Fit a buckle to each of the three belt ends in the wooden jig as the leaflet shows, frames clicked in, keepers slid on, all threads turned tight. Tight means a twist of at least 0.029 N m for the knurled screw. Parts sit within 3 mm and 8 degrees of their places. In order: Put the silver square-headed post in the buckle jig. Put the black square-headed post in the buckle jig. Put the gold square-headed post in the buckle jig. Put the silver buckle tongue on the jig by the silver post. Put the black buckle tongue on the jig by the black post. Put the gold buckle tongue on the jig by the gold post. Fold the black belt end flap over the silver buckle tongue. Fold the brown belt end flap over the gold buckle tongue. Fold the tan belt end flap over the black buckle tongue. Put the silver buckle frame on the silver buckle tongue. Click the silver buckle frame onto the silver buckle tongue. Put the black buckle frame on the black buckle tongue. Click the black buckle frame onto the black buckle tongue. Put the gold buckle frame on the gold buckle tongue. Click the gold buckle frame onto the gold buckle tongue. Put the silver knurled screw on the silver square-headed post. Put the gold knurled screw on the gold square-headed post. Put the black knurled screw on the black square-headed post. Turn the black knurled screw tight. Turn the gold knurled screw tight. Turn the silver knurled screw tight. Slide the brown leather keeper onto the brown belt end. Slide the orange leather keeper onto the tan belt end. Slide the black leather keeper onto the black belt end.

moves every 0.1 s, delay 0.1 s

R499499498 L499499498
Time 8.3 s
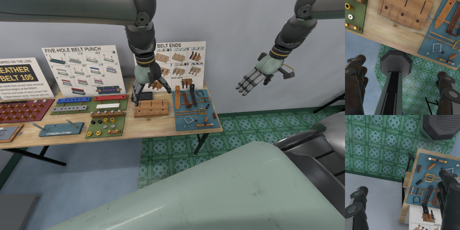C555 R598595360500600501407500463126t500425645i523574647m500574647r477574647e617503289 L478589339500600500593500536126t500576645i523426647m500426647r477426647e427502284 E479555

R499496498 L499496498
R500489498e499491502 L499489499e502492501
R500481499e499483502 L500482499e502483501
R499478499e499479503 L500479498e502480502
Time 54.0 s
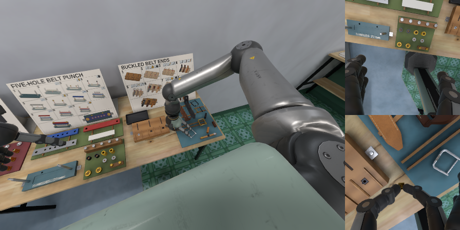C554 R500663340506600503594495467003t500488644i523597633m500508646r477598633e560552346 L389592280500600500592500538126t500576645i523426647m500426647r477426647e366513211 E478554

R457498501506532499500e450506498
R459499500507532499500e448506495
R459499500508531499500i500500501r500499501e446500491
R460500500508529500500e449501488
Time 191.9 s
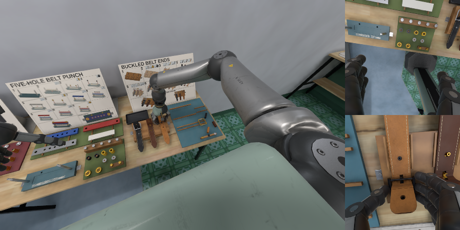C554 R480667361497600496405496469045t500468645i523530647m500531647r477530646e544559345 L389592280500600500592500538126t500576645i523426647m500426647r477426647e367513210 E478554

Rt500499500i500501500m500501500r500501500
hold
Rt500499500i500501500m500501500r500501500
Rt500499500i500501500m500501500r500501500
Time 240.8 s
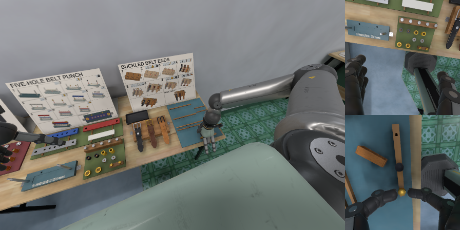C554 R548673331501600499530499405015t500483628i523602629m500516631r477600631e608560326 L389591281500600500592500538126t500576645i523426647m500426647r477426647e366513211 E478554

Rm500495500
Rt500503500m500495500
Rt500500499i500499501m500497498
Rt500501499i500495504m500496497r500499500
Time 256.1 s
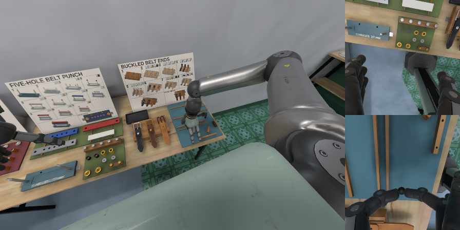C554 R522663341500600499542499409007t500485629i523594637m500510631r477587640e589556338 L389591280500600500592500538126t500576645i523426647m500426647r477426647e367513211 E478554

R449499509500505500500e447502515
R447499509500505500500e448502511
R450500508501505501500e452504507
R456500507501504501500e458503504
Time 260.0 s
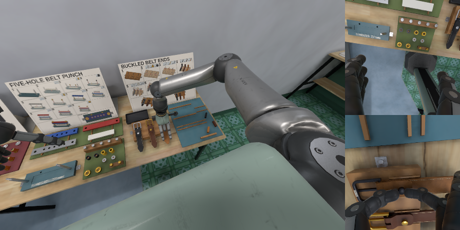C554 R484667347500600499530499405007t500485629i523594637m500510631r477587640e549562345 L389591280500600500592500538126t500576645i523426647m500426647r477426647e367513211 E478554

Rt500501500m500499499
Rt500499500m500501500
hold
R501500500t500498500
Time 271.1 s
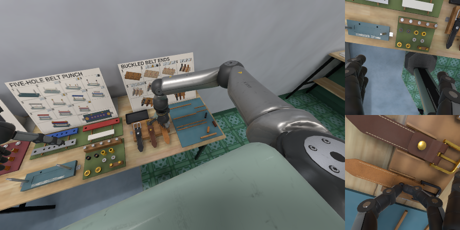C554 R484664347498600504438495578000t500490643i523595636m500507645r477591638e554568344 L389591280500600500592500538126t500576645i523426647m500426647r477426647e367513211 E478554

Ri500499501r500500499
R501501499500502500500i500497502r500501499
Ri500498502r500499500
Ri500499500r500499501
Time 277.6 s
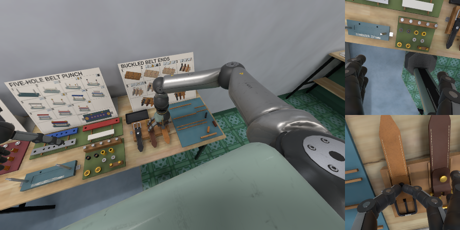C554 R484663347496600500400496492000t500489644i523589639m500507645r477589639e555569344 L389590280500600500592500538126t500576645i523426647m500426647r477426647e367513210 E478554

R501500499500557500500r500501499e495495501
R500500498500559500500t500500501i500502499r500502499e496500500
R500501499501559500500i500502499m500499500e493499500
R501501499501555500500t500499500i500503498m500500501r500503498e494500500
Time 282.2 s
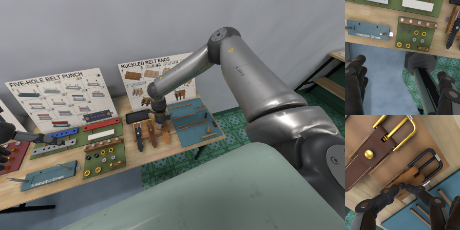C554 R484663347502600504532496595010t500485645i523602629m500513646r477599632e539543344 L389591280500600500592500538126t500576645i523426647m500426647r477426647e367513210 E478554

R502501499500509500500t500502500i500501500m500498500r500504497
R502501500500519500500t500502499i500500501m500497499r500503497
R501500500500529500500t500503499i500497502m500497499r500501499
R501500499500542500500i500495504r500497502
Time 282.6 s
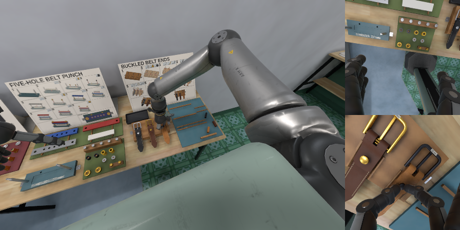C554 R484664347502600503552496586005t500487644i523602630m500510645r477601631e540545344 L389591280500600500592500538126t500576645i523426647m500426647r477426647e367513211 E478554

R501500499500553500500i500494505m500497499r500494505
R501500499500557500500i500494505r500494505
R501500500500558500500i500494505r500494505
R501500499500558500500i500496503r500495503
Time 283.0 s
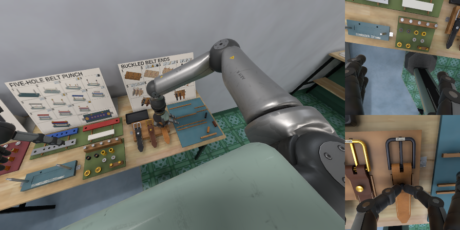C554 R484664347504600500597496523002t500489644i523595636m500509645r477595635e542551345 L389591280500600500592500538126t500576645i523426647m500426647r477426647e367513210 E478554

R500500499500558500500i500499501r500498501
R500500499500559500500i500501499r500499500e506513500
R501500499500558500500i500501499r500497502
R501501499500557500500i500501499
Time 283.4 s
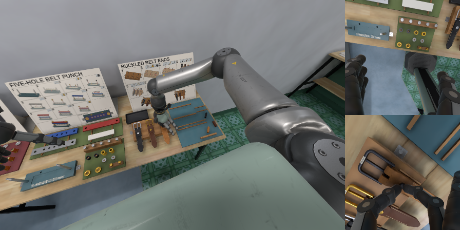C554 R484664347503600497580496440002t500489644i523593637m500509645r477592637e546557345 L389591280500600500592500538126t500576645i523426647m500426647r477426647e367513210 E478554

R501501499500558500500
R500500499500558500500
R501500499500558500500
R501500499500559500500e508508499
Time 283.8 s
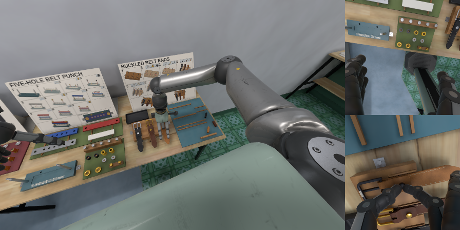C554 R484664347499600496506496400001t500489644i523591639m500508645r477589640e551564345 L389591280500600500592500538126t500576645i523426647m500426647r477426647e367513210 E478554

R501500499500558500500t500501500e504500500
R501500499500558500500
R501500499500558500500m500499500
R502501498500558500500m500499500e504511498
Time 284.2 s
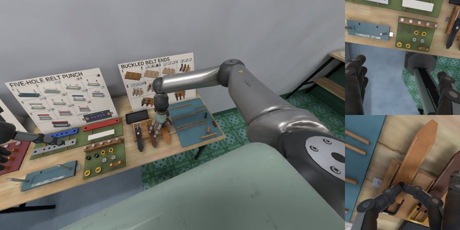C554 R484664347496600498427495432000t500489644i523591639m500507645r477589640e554566345 L389591280500600500592500538126t500576645i523426647m500426647r477426647e367513211 E478554

R501501498500558500500e500502500
R501500498500558500500t500501500e499501500
R500500498499558500500e498500500
R500501499499559501500e497500500
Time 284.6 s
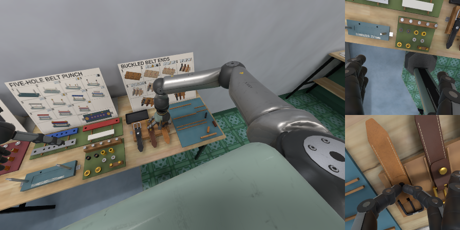C554 R484664347495600501401495513000t500490644i523591638m500507645r477589640e556568344 L389591280500600500592500538126t500576645i523426647m500426647r477426647e367513210 E478554

R500501499500558500500t500501500m500498500e493496501
R501501499500558500500e493499500
R500502499500554500500
R500502499500533500500
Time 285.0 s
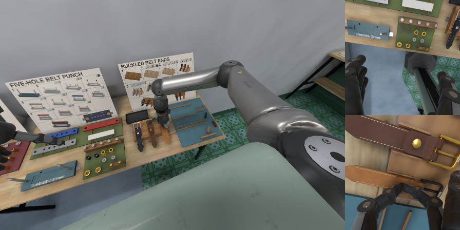C554 R484664348497600504447495584000t500490644i523591638m500507645r477589640e554568345 L389591280500600500592500538126t500576645i523426647m500426647r477426647e367513211 E478554

R501502498500511500500m500499499
Ri500504497r500501499
Rt500500501i500505496m500499500r500502498
R500501499t500500501i500504497r500503498
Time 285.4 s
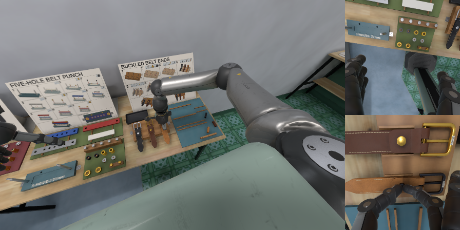C554 R484664347498600504464495593000t500491643i523592638m500508645r477589639e553570344 L389591280500600500592500538126t500576645i523426647m500426647r477426647e367513211 E478554

R500500499500500500500t500498501i500507495m500500501r500505497e497496501
R500499499500496500500t500496501i500508494m500503501r500508494e496489502
R501499499500477500500t500494501i500505496m500505501r500510492e497483503
R501499500500457500500i500505496m500506501r500509493
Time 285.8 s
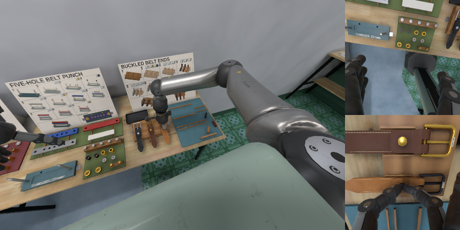C554 R484664347498600504459496591002t500489644i523598633m500509646r477595635e553567345 L389591280500600500592500538126t500576645i523426647m500426647r477426647e367513211 E478554

R501498500500447500500i500504496m500504501
R502498500500445501500e502489501
R502499499500445501500i500504496
R501499500500445500500
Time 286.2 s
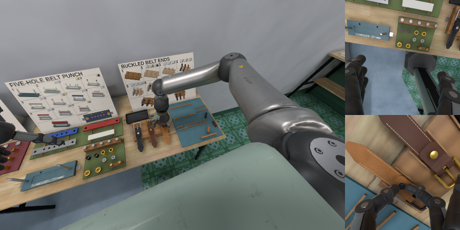C554 R484664347495600502407495536011t500485645i523599633m500513647r477603629e553561345 L389591280500600500592500538126t500576645i523426647m500426647r477426647e367513210 E478554

R501500500500445500500i500504496
R501500500500446500500
R501499500500446500500
R501499499500445500500
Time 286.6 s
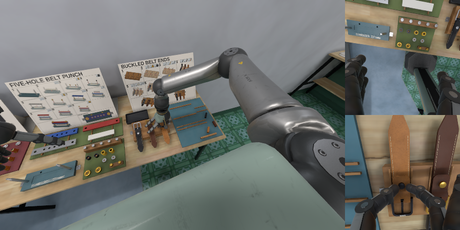C554 R484664347496600498411495455011t500485645i523599633m500514647r477603629e552557346 L389591280500600500592500538126t500576645i523426647m500426647r477426647e367513210 E478554

R501499500500446501500e489485501
R501499500500446500500i500504496
R501499500500446500500
R501499499500445500500
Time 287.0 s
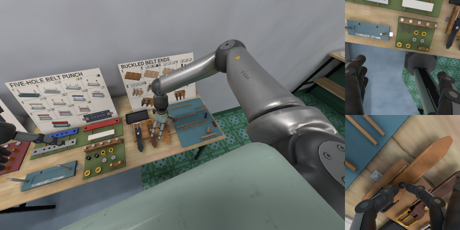C554 R483664347498600496472496404011t500485645i523598633m500514647r477603629e547551346 L389591280500600500592500538126t500576645i523426647m500426647r477426647e367513211 E478554

R501499499500445500500e485486498
R501499500500446501500i500504496
R501499499500446500500e492495499
R501499499500445500500
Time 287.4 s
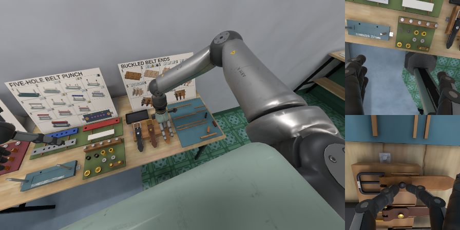C554 R484663347501600496551496414011t500485645i523598633m500514647r477603629e542545345 L389591280500600500592500538126t500576645i523426647m500426647r477426647e367513210 E478554

R501500499500445500500e496502500
R501499500500446500500i500506494
R502500499500446500500e498501500
R501499499500446501500i500504496e499500500
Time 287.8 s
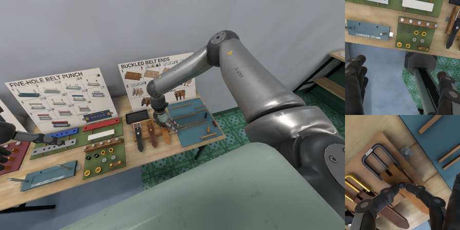C554 R484664347504600499598496479011t500485645i523598633m500514647r477603629e539545344 L389591280500600500592500538126t500576645i523426647m500426647r477426647e367513210 E478554

R501499499500446500500i500504496e499502500
R501499500501445500500e500501500
R502500499500446500500i500504496e500500500
R502499499500447500500
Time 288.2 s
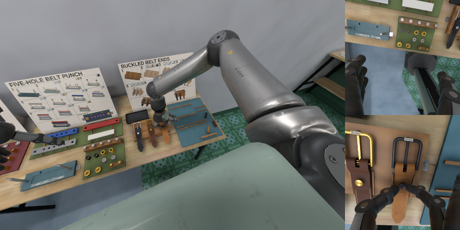C554 R484663347503600502582496557011t500485645i523598633m500514647r477603629e539545344 L389591280500600500592500538126t500576645i523426647m500426647r477426647e367513210 E478554

R501499499500455500500
R501499500500466500500
R501499500500481500500i500504496
R501500499500493501500
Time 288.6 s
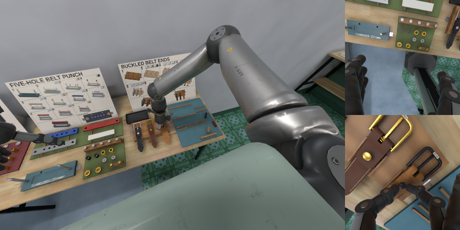C554 R484664347502600504535495594011t500485645i523598633m500514647r477603629e538542344 L389591280500600500592500538126t500576645i523426647m500426647r477426647e367513211 E478554

hold
hold
R502499499500501500500t500502500m500498500
R502500499500502499500m500497499
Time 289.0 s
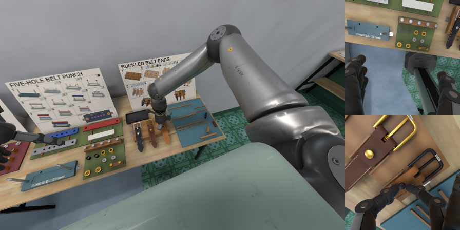C554 R484664347501600504532496595011t500485645i523598633m500514647r477603629e538541344 L389591280500600500592500538126t500576645i523426647m500426647r477426647e367513210 E478554

R501501500500504499500t500505498i500503497m500492497r500498502
R501502500500509500500t500502500i500505496m500498500r500500499
R501502499500519500500t500502499i500504496m500496499r500499500
R501501499500529500500t500504499i500502498m500494498r500498502
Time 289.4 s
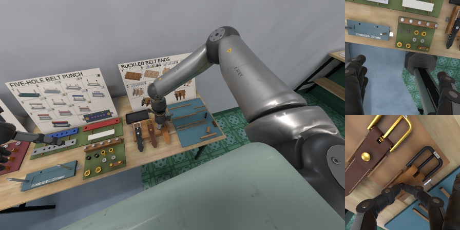C554 R484664347502600504542496591004t500488644i523598633m500510646r477601631e538542344 L389591280500600500592500538126t500576645i523426647m500426647r477426647e367513211 E478554

R501502500500542500500i500498501r500497502
R501502499500553501500i500498502r500497502
R501502499500558501500i500499501m500494498r500497502
R501503499500559500500t500503499r500494504
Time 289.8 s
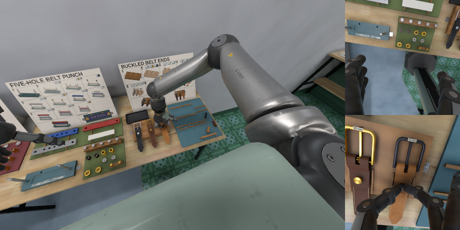C554 R484664347503600502589496545003t500489644i523594636m500509645r477596634e540548345 L389591280500600500592500538126t500576645i523426647m500426647r477426647e367513211 E478554

R501503499500559500500t500504498i500499501m500492497r500493505e505517501 Le501499502
R501503499500560500500t500505498i500497502m500491497
R500503499500559500500i500496503r500493504
R500504499500559500500i500496503m500491497r500493504
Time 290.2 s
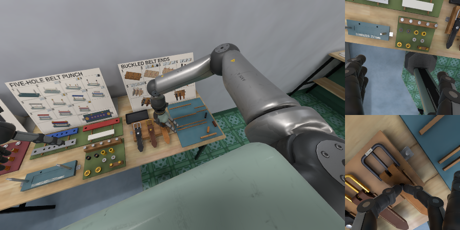C554 R484664348503600498591496460000t500490643i523593637m500508645r477590639e544554346 L389591281500600500592500538126t500576645i523426647m500426647r477426647e367513211 E478554

R500504499500559500500i500496503r500493504
R501504499500559500500i500497502r500493504e510517499
R501504499500559500500e509515499
R500504499500559500500e511515498
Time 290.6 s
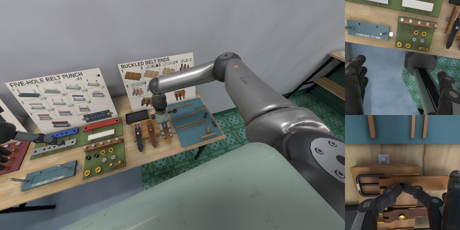C554 R484664348501600496528496404000t500491643i523589640m500508645r477582643e548561346 L389591281500600500592500538126t500576645i523426647m500426647r477426647e367513211 E478554

R500505499500559500500e510516498
R501505499500559500500e509515498
R501505499500560500500r500498501
R501505499500559500500
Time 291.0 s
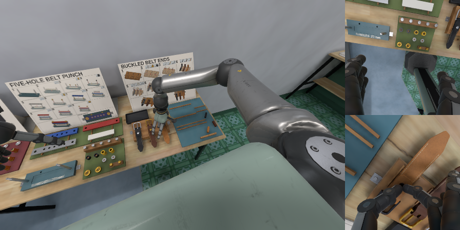C554 R484664348497600497443496418000t500491643i523587642m500507645r477580644e553566345 L389591281500600500592500538126t500576645i523426647m500426647r477426647e367513211 E478554

R501505499500558500500e503505499
R501505498500559500500e502504499
R501505498500558500500e500504499
R502505499500559500500e497501500
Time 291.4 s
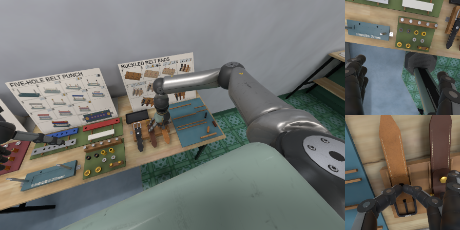C554 R483664348495600500400495491000t500491643i523587642m500507645r477578645e555569345 L389591281500600500592500538126t500576645i523426647m500426647r477426647e367513211 E478554

R502505499500559500500e498505499
R502505498500560500500e495502500
R502506498500558500500e494502500
R502506498500555500500e494505499
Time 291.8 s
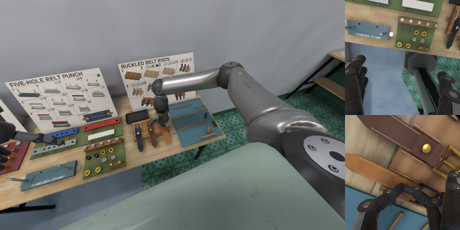C554 R483664348497600504429495570000t500492642i523587642m500507645r477578645e554569345 L389590281500600500592500538126t500576645i523426647m500426647r477426647e367513211 E478554

R502506498499535500500e496504499
R502506497499513500500
hold
hold
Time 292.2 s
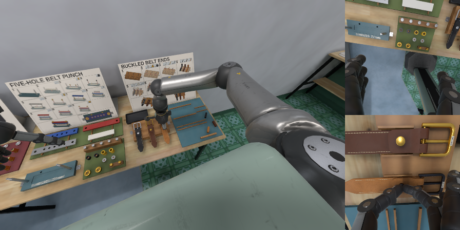C554 R484664348498600504465496593000t500492642i523587642m500507645r477578645e553569345 L389591281500600500592500538126t500576645i523426647m500426647r477426647e367513211 E478554

R502498498i500503498e498494501
R502491498500497500500t500500501i500504497m500496499r500506497e497483503
R501489498500478500500t500496501i500508494m500502500r500517490e497481503
R500491498500456500500t500494502i500514489m500506502r500517489
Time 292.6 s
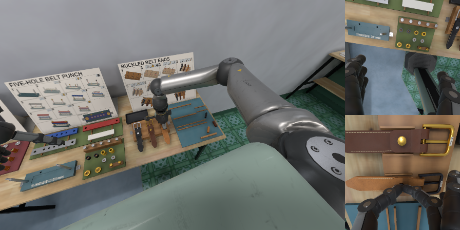C554 R484662347498600504459496591000t500491643i523587641m500506645r477581644e553565345 L389590280500600500592500538126t500576645i523426647m500426647r477426647e367512210 E478554

R498496498500447500500m500507502r500514491
R497499498500445500500r500511491
R496500499500444500500r500508493e492488501
R495500499499444500500i500506495
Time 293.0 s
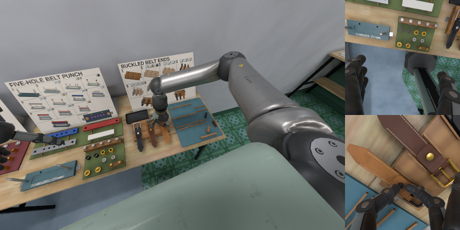C554 R482661347496600502406496535009t500486645i523597634m500512647r477599632e552560346 L389590280500600500592500538126t500576645i523426647m500426647r477426647e367513210 E478554

R493499498499445500500r500502498
R492499496500445501500
R491499496500445501500r500502498
R491499496500444500500r500505496
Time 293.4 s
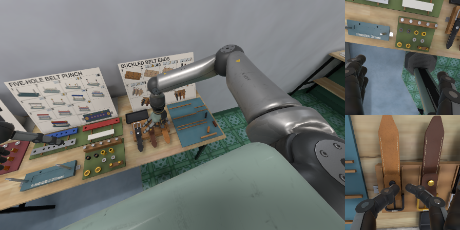C554 R479660346496600498411496454009t500486645i523602630m500513647r477598633e548555346 L389590280500600500592500538126t500576645i523426647m500426647r477426647e367512210 E478554

R490499497500444500500
R489499496500445500500
R489500496500445500500e475487496
R490500496500444500500e473486494
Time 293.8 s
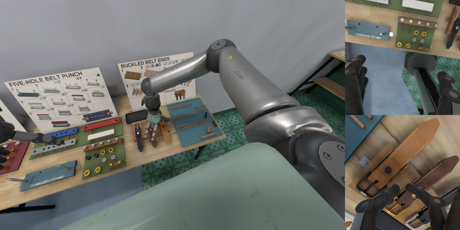C554 R474660344499600496475496403010t500486645i523602629m500513647r477601631e540551345 L389590280500600500592500538126t500576645i523426647m500426647r477426647e367513210 E478554

R490499496500444501500e474485493
R490499496499445501500
R491498497500445500500
R492499497500444500500e482497494
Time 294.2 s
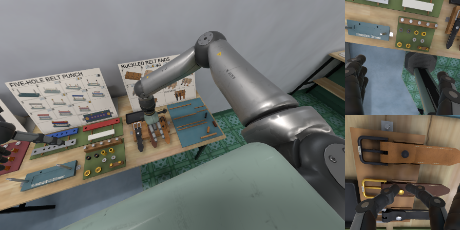C554 R469661343502600496555496416010t500486645i523602629m500513647r477602630e529545342 L389591280500600500592500538126t500576645i523426647m500426647r477426647e367513211 E478554

R493499497500444500500e486499495
R494500497500445500500e488502496
R495499497500445501500e490498496
R497500497500445500500e492500497
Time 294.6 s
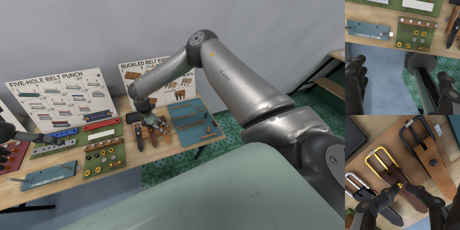C554 R466661342504600499599496485010t500486645i523602629m500513647r477602630e522543339 L389591280500600500592500538126t500576645i523426647m500426647r477426647e367513211 E478554

R498501498500445500500
R499502499499445500500e495500498
R500502499500445500500e499504500
R502503499500447501500e502502501
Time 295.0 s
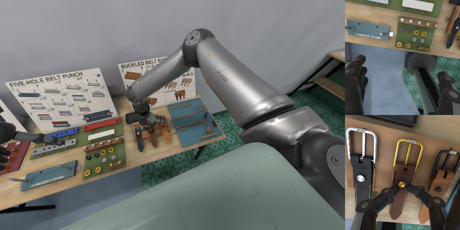C554 R464662341504600502577496564010t500486645i523602629m500513647r477602630e520542338 L389591280500600500592500538126t500576645i523426647m500426647r477426647e367513211 E478554

R502503499500454501500
R502502500500464500500
R501500499500480500500
R501500499
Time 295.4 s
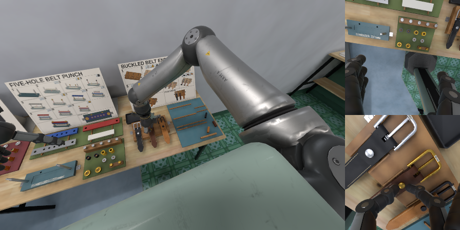C554 R464663341501600504526496596010t500486645i523602629m500513647r477602630e519541338 L389591280500600500592500538126t500576645i523426647m500426647r477426647e367513211 E478554

hold
hold
Rt500502500m500498500
R501500499t500503499m500496498r500500499
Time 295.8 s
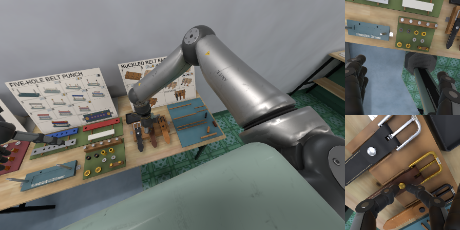C554 R464663341501600504524496597010t500486645i523602629m500513647r477602630e519540338 L389591280500600500592500538126t500576645i523426647m500426647r477426647e367513211 E478554

R501501499500504500500t500504499i500497502m500494498r500498502
R501501499500509500500t500501500i500500499m500499500r500501499
R501500499500518500500t500503499i500499501m500496499r500501499
R501500499500529500500i500495504r500499500
